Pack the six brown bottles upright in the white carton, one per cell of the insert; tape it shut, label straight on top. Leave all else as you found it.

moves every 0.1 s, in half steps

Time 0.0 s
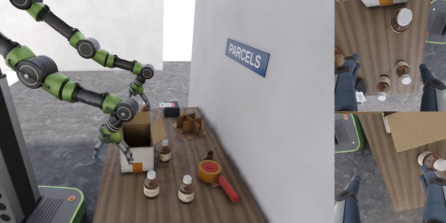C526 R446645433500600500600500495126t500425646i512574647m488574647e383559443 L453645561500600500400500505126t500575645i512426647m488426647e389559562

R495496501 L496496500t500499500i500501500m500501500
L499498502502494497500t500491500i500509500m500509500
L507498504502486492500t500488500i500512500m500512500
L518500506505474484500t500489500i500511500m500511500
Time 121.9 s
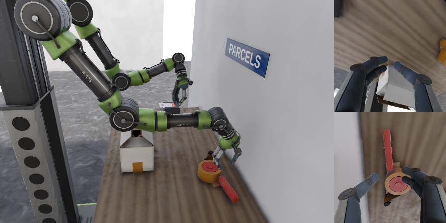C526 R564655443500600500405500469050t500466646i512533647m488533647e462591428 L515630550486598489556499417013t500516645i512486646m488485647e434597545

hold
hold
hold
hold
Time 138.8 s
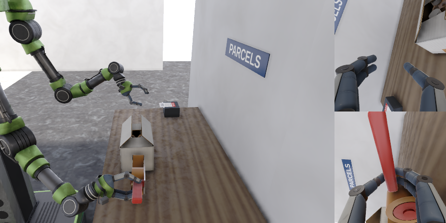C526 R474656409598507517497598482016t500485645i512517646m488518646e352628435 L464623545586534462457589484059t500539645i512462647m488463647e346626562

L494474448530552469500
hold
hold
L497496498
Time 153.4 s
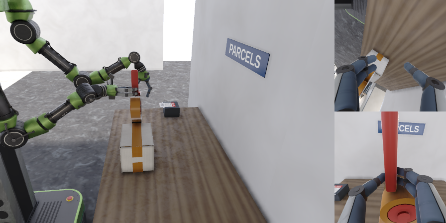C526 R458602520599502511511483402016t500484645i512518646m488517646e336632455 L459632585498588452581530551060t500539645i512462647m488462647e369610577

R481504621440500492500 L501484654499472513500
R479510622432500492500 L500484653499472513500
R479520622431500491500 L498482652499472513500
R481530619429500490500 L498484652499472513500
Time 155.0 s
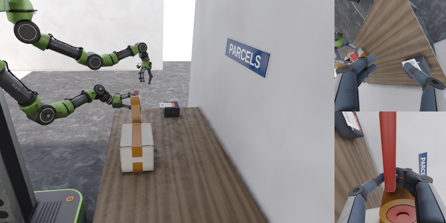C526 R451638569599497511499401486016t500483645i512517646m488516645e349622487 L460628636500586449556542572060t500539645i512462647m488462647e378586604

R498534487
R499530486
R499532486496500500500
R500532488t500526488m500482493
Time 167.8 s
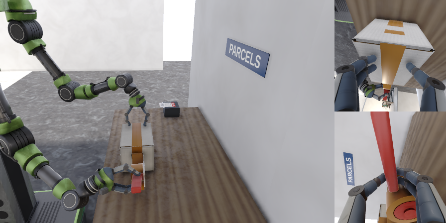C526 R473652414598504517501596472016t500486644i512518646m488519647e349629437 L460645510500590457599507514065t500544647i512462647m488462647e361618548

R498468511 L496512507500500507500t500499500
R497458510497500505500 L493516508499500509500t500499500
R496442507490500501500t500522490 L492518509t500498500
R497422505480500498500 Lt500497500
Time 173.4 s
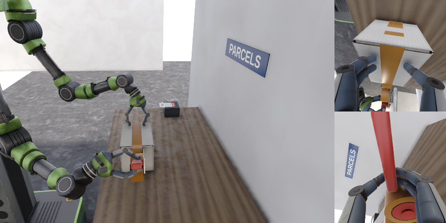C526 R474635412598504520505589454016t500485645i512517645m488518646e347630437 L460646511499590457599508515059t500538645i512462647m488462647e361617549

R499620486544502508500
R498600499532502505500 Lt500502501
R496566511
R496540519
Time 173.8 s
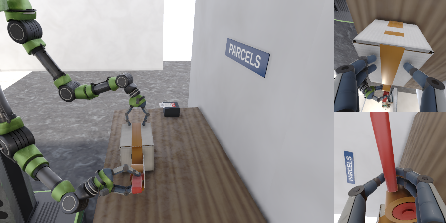C526 R474650411598504520502595469016t500485645i512517645m488518646e352628435 L460646511499590457599508515059t500538645i512462647m488462647e361617549

R496516523
R496506523 Lt500503502
R497500517502500501500
hold
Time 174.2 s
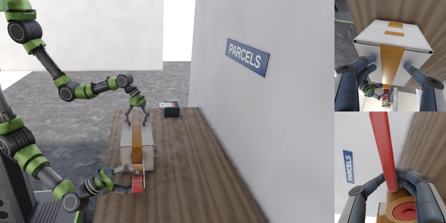C526 R473652414598504519502595470016t500485645i512517645m488518646e351629436 L460645511499590457599508515059t500538646i512462647m488462647e361617549

R499498506 Lt500503501
hold
hold
R498506503512500503500 Lt500504501
R498510503521500503500 Lt500504501
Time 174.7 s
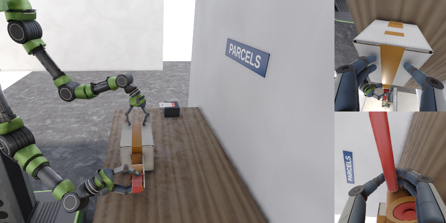C526 R473653414598504519501596472016t500485645i512517645m488519646e351629436 L460645511499590457599508515059t500538646i512462647m488462647e361617549

R499506502527500505500 Lt500504500
R498492503526500504500m500475489
R498474503
R500460504509500501500 Lt500505501
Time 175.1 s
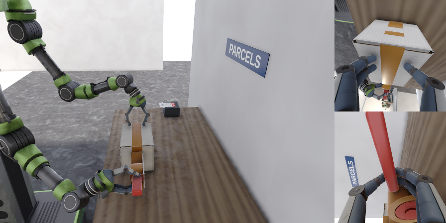C526 R473652414598504519499598482016t500485645i512517645m488519646e350629437 L460646511499590457599508515059t500538645i512462647m488462647e361617549

R500438504494500499500 Lt500505501
R499418506479500497500
R499390509462500494500
R497370517447498492500 Lt500505501
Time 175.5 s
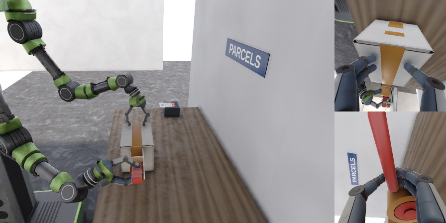C526 R473640414598505519501595470016t500485645i512517646m488519646e346630439 L460646511499590457599508515059t500539645i512462647m488462647e361617549

R495360532435500492500
R492360549427500489500
R490366568423500489500
R489372582421500488500
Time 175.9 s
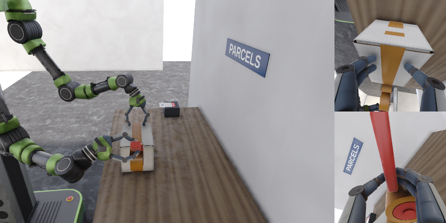C526 R472621420598506517506580440016t500485645i512517646m488519646e343631441 L460646511499590457599508514060t500539645i512462647m488462647e361617549

R486386594419498487500
R484400605419498487500
R483416615419498487500 Lt500505502
R481430621421498488500
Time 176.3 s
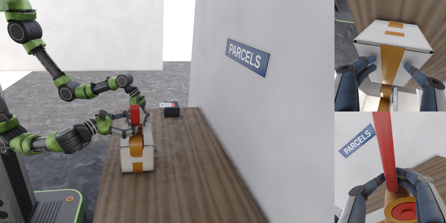C526 R470605435599506515510546412016t500485645i512517646m488518646e340632444 L460646511499590457599508514060t500539645i512462647m488462647e361617549

R483446615427498489500
R484460605438498491500 Lt500506501
R487474585451500492500
R489484570462500494500
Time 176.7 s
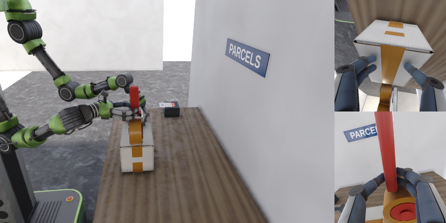C526 R467598453599506513512509401016t500485645i512517646m488517646e338632447 L460645511499590457599508514060t500539646i512462647m488462647e361617549

R491492558470500496500
R493496547474498496500
R496496535
R498498520489498498500
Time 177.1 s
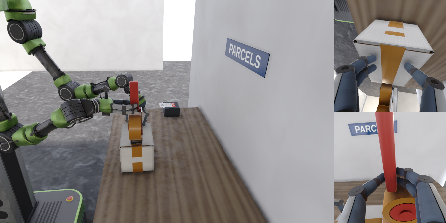C526 R466597460599506513513496401016t500484645i512517646m488517646e337632448 L460645511499590457599508514060t500539646i512462647m488462647e361617549

hold
hold
hold
R500504500
R500512500497498501500 Lt500506500
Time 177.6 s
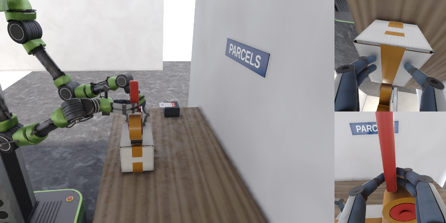C526 R466598461599505513513495401016t500484645i512517646m488517646e337632448 L460645511499590457599508515060t500539646i512462647m488462647e361617549

R501518498
R501520498497496501500
R500516500
hold
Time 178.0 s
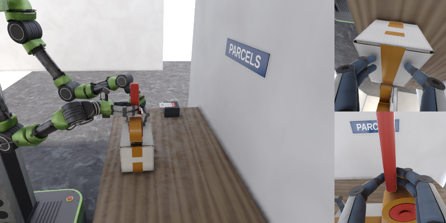C526 R466600460599505514515494401016t500484645i512517646m488517646e337632448 L460646511499590457599508514060t500539645i512462647m488462647e361617549

hold
R499506502
Lt500505501
hold
R500506504
R499506513
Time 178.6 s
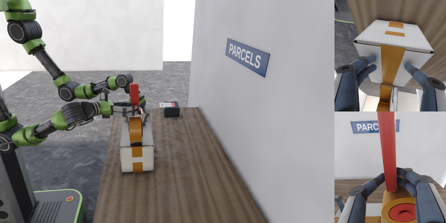C526 R466600460599505515515494401016t500485645i512518646m488517646e337632448 L460646511499590457599508514060t500539645i512462647m488462647e361617549

R496506526
R495506544 Lt500505502
R492508560
R490506571
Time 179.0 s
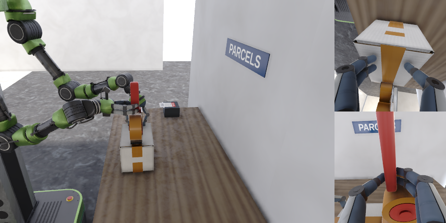C526 R466600465599505515515494401016t500485645i512517646m488517646e336632448 L460645511499590457599508514060t500539646i512462647m488462647e362617549

R489508577
R488506579
R488506579497498501500 L495516504
R488506579 L495500516
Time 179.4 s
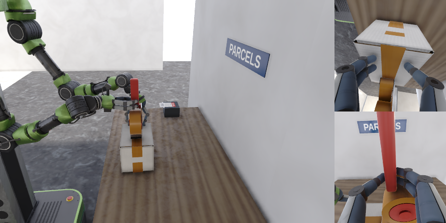C526 R464600475599505514515494401016t500485645i512517646m488517646e334633450 L460645511499590457599508514060t500539646i512462647m488462647e361617549

R488506579 L492480533
R487506581 L493460566499496509500t500504500
R486506582 L495442595499490509500
R484506581 L495444622498484511500t500497499
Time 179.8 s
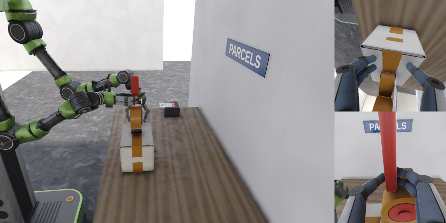C526 R463600487599505515515493401016t500484645i512518646m488517646e333633450 L459643516497590457598511515065t500544647i512462647m488462647e362617551

R482506580497500501500 L496458640497478512500t500496499
R485506580 L499474651499476513500
R486506578 L501482654499474513500t500498500
R488506579 L503486655499472513500
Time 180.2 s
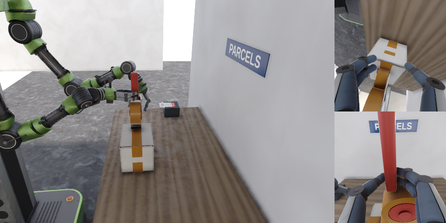C526 R461600500599505514515493401016t500484645i512518646m488517646e333633452 L459636541496589455595518527061t500540646i512462647m488462647e364616560

R488506579497498501500t500525488i500479492m500478490 L501488654499472513500t500499500
R487506581493498500500 L501486654499472513500
R486506582484498500500 L501486654499472513500
R485504589472500497500 L501486654499472513500
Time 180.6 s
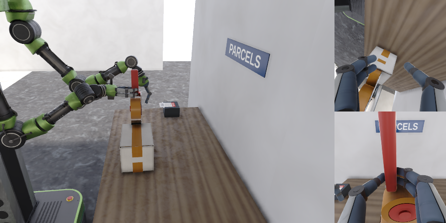C526 R459600512599505515515490402016t500485645i512518646m488517646e336632454 L459634565497588453588525541060t500539646i512462647m488462647e367613569

R482506596460500497500 L501486654499472513500
R482510605447500494500 L501486654499472513500
R482516613439500494500 L501486654499472513500
R480524616434500493500 L501486654499472513500
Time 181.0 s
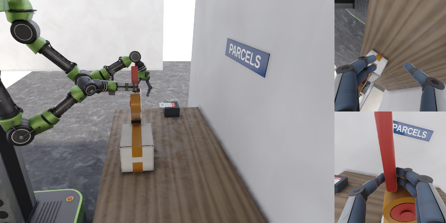C526 R457600525599505514514470406016t500485645i512517646m488517646e341631459 L459632586497588452580531552060t500539646i512462647m488462647e370608580

R480530616431500491500 L501486654499472513500
R479536613431498491500 L501486654499472513500
R481540610431498491500 L500484653499472513500
R481548603429498490500 L498484648499474513500
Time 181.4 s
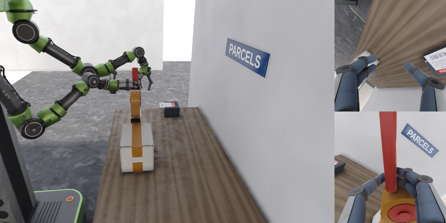C526 R454606546599505512512434425016t500484645i512518646m488516646e346629469 L460630613498587450567538564060t500539646i512462647m488462647e375599591

R480560595429500490500 L499484639500474512500
R481572587429500490500 L499488616501478510500
R483582579431500491500 L499490588500484507500
R485586568433498491500 L497492552501490505500
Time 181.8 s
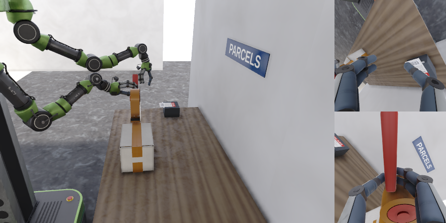C526 R452617560599503510508411455016t500484645i512518646m488516646e348625479 L460629633499586449556542571060t500539646i512462647m488462647e378587602

R487586557438498491500 L497494524
R488582544444498492500
R491574532450498494500
R494564522456500495500 L497496498501500498500
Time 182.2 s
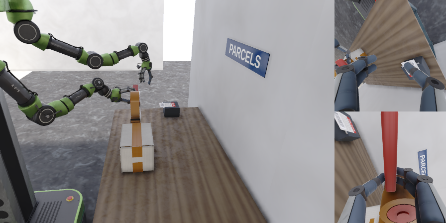C526 R450631568599501510503401484016t500484646i512518646m488516646e349622486 L460628636499586450554543572060t500539646i512462647m488462647e379585604

R495552516465500496500
R497534510476500497500
L498498496
Rt500525487i500479491m500480491
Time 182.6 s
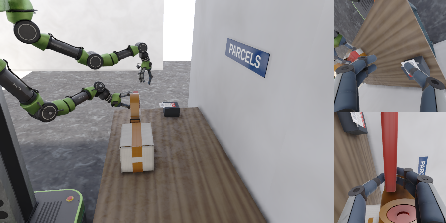C526 R450638571599501510501400499016t500484646i512518646m488516646e350621490 L460628636499586450554542572060t500539646i512462647m488462647e379585604

hold
hold
hold
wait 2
R496496495
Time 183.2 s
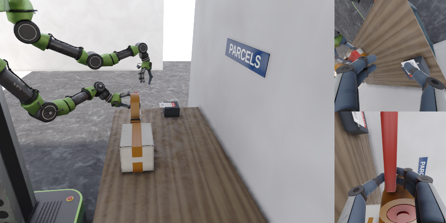C526 R450638571599501510501400499016t500484645i512518646m488516646e350620490 L460628636499586450554542572060t500539646i512462647m488462647e379585604

R497496493
hold
hold
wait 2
R497506493496498500500
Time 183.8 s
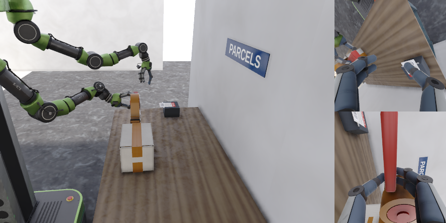C526 R450638570599501510501400499016t500484645i512518646m488516646e350621490 L460628636499586450554542572060t500539646i512462647m488462647e379585604

R495514488496496500500
R498520485496496500500
R499520483
R499520486
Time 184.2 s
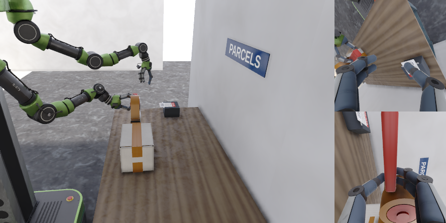C526 R449641569599501512501400500016t500484645i512518646m488516646e349622488 L460628636499586450554542572060t500539646i512462647m488462647e379585604

R498524487
R497528489
R499530490t500526487m500482492
R498532492
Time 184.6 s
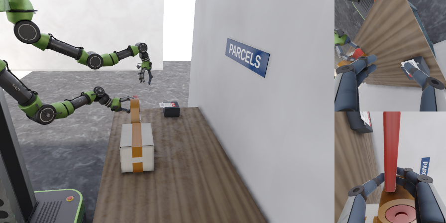C526 R449645568599501512501400500016t500484645i512518646m488515645e349622487 L460628636499586450554542572060t500539646i512462647m488462647e379585604

R498530492
R498522492
hold
R499504495
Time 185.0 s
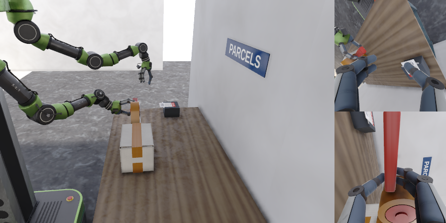C526 R449649568599501512501400500016t500484645i512518646m488515645e349622487 L460628636499586450554542572060t500539646i512462647m488462647e379585604

hold
hold
hold
R499480495504498500500
R499462495515498502500
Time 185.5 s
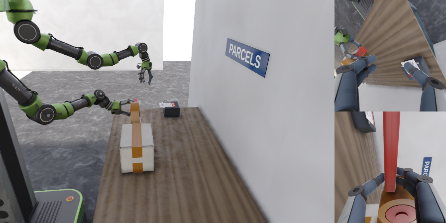C526 R449649568599501512502400499016t500484645i512518646m488515645e349622487 L460628636499586450554542572060t500539646i512462647m488462647e379585604

R500434488531498507500
R502412480544498508500
R504392465556500508500
R506382450565500508500
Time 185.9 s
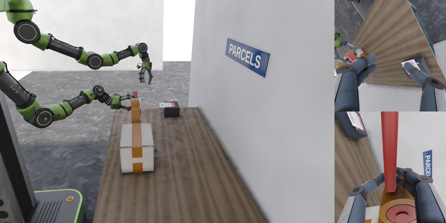C526 R450638565599503514506402479016t500484645i512517646m488515645e348625482 L460628636499586450554542572060t500539646i512462647m488462647e379585604

R507382437569500509500
R509390426572500508500
R509408422568500508500
R507424425559502507500
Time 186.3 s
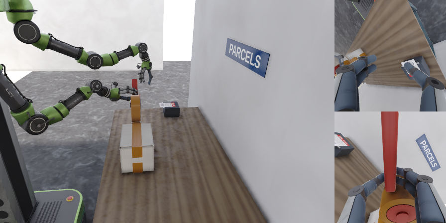C526 R452622556599504515511418444016t500484645i512517646m488516646e345628473 L460628636499586450554542572060t500539646i512462647m488462647e379585604

R506444436546502504500
R504460451533500503500
R502476469521500501500
hold
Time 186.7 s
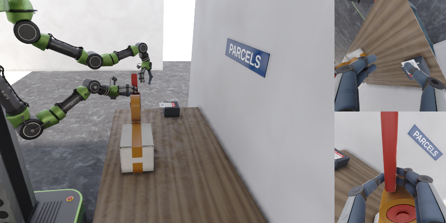C526 R453615547599503515514433427016t500484645i512517646m488516646e343630467 L460628636499586450554542572060t500539646i512462647m488462647e379585604

hold
hold
hold
R499496486502502501500
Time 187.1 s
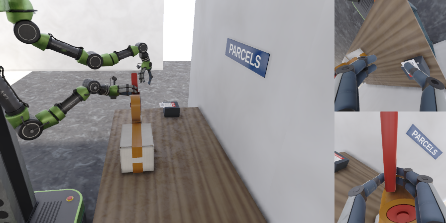C526 R453614547599503515513434426016t500484645i512517646m488516646e343630467 L460628636499586450554542572060t500539646i512462647m488462647e379585604

R500496477505502503500
R501498468505502503500
R502502469503502502500
R502508473500502500500
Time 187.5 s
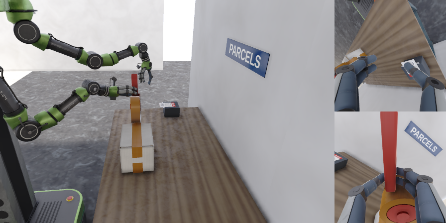C526 R454614543599504514514437424016t500484645i512517646m488516646e342630465 L460628636499586450554542572060t500539646i512462647m488462647e379585604

R502510478496500500500
R499514483
R499514486t500527486m500483493
hold
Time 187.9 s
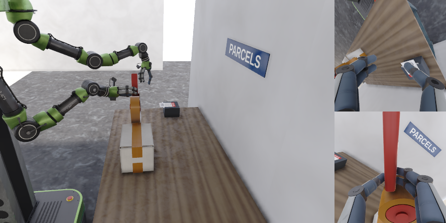C526 R454614542599503515513436424016t500484645i512518646m488516646e342631464 L459628637500586450554542572060t500539646i512462647m488462647e379585604

hold
R496494502
R495472516498502503500
R494434526505502503500
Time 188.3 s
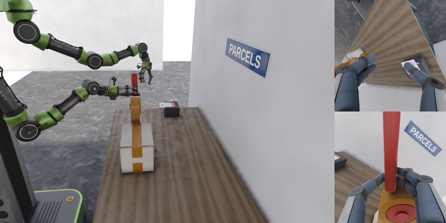C526 R454613542599505514514436424016t500484645i512518646m488516646e342630465 L460628636499586450554542572060t500539646i512462647m488462647e379585604

R496398523517500503500
R498398480537500504500
R505420426556500508500
R512444379571500510500
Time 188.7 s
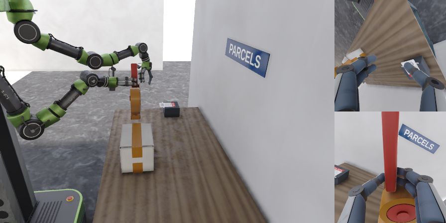C526 R454599539599505515515454413016t500484645i512518646m488516646e345630466 L460628636499586450554543572060t500539646i512462647m488462647e379585604

R515456353580500510500
R518470345583502510500
R518482345584502511500
R518492345584502511500
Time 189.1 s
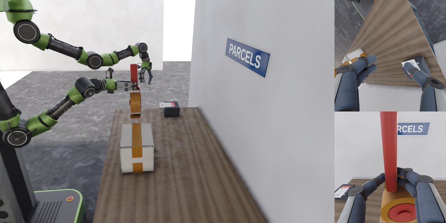C526 R458595516598505517517497402016t500485645i512518646m488517646e338632456 L460628636499586450554542572060t500539646i512462647m488462647e379585604

R515494346584502511500
R516496344584504511500
R516498344586504512500t500525487i500478491m500480492
R516504344585506518500
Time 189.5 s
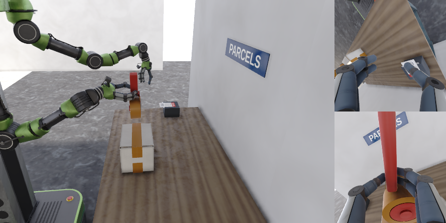C526 R461595493598504518515541410016t500485645i512518646m488518646e331633450 L460628636499586450554542572060t500539646i512462647m488462647e379585604

R517508347583506524500
R515512353577510534500
R515516362572512543500
R512524370566514549500
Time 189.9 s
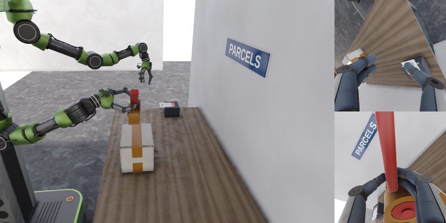C526 R464598470597516517499575434016t500485644i512518646m488518647e328633450 L460628636499586450554542572060t500539646i512462647m488462647e379585604

R512534379562516553500
R510548390556518550500t500524488m500478490
R508558405548518545500
R506556424537516536500
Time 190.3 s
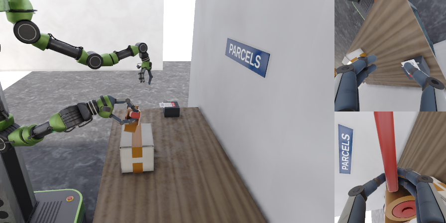C526 R466606454592537517473587458016t500486644i512518646m488519647e330633449 L460628636499586450554542572060t500539646i512462647m488462647e379585604

R505546445528512528500
R502528466518508517500
hold
R498504492
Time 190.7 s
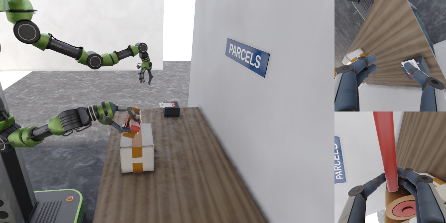C526 R467611448588544516463587467016t500486644i512518646m488519647e331633449 L460628636499586450554542572060t500539646i512462647m488462647e379585604

hold
hold
R497498498504500500500
hold
hold
